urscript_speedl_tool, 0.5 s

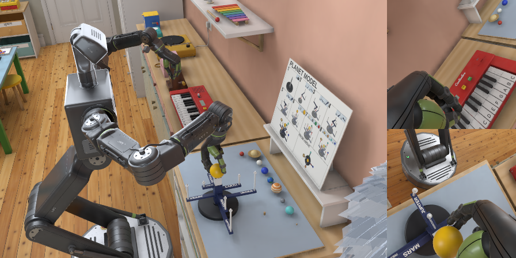R 37 840 1034, 28 89 -36, -54 45 71, 60, tips 15 10 124, 24 84 125, 6 84 125, -10 40 66, -22 39 59. L -141 787 1690, 0 100 0, -98 0 20, 0, tips 15 -43 124, 24 -51 125, 5 -51 125, -10 -41 61, -22 -40 55. Base. Camera 1802, -3 54 84, 100 5 0

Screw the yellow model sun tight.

speedl(in_tool([0.004, -0.001, 0.001, -0.01, -1.00, -1.96]), a=5) # right
rq_move(96) # right
set_thumb([0.000, 0.000, 0.000]) # right
set_index([0.000, 0.000, 0.000]) # right
set_middle([0.000, 0.000, 0.000]) # right
set_ring([0.000, 0.000, 0.000]) # right
set_little([0.000, 0.000, 0.000]) # right
speedl(in_tool([0.000, 0.000, 0.000, 0.00, 0.00, 0.00]), a=5) # left
rq_move(254) # left
set_thumb([0.000, 0.000, 0.000]) # left
set_index([0.000, 0.000, 0.000]) # left
set_middle([0.000, 0.000, 0.000]) # left
set_ring([0.000, 0.000, 0.000]) # left
set_little([0.000, 0.000, 0.000]) # left
set_base([0.000, 0.000, 0.000])
